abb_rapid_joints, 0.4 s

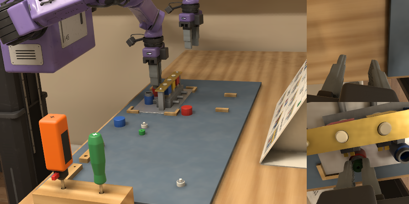R joints 111 -5 64 97 -50 -73 116, 359 106 67, 0 0 -100, -6 -100 0, 17. L joints 75 84 106 115 -54 -111 47, 429 384 128, 0 0 -100, -34 -94 1, 40. Torso joints 741. Base. Camera 807 -1419 558, -27 90 -34, 96 27 -7
T_ROB_R: MoveAbsJ [110.6,-4.9,64.3,97.0,-50.2,-72.6,115.6], vmax, fine, tool0;
T_ROB_R: g_MoveTo 16.5;
T_ROB_L: MoveAbsJ [74.8,84.2,106.0,115.4,-54.4,-111.5,47.4], vmax, fine, tool0;
T_ROB_L: g_MoveTo 39.6;
Set_torso [740.8];
Set_base [0.0,0.0,0.0];

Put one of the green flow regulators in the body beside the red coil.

T_ROB_R: MoveAbsJ [110.4,-5.1,64.1,96.9,-50.5,-72.3,115.6], vmax, fine, tool0;
T_ROB_R: g_MoveTo 0.1;
Set_base [-0.1,0.1,0.0];
